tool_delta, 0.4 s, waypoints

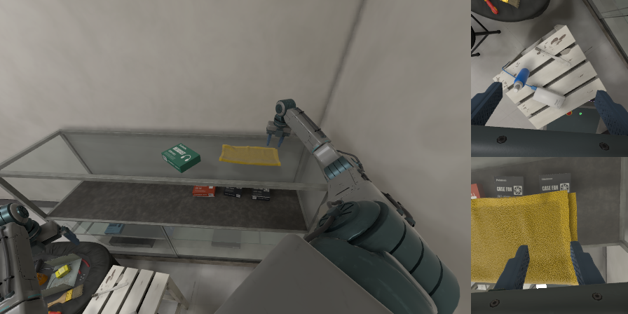R 202 504 745, -10 99 10, 99 11 -10, 48. L -626 627 252, 0 100 0, 75 0 67, 110. Camera 1617, 0 62 78, 100 0 0

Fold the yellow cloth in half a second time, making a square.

R487524553501496500496 L500500500500500500500
